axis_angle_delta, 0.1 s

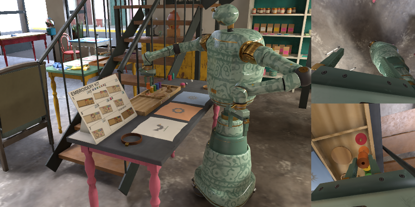R 441 -457 933, -1 -1 -100, 68 -73 0, 31. L 259 402 891, 0 0 -100, 0 -100 0, 110. Base. Camera 1123 1454 1520, -34 -88 -35, -93 37 -2

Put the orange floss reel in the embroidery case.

right position: 0.0 0.0 -0.2; gripper: 2.9
left position: 0.0 0.0 0.0
base: 0.0 0.0 0.0
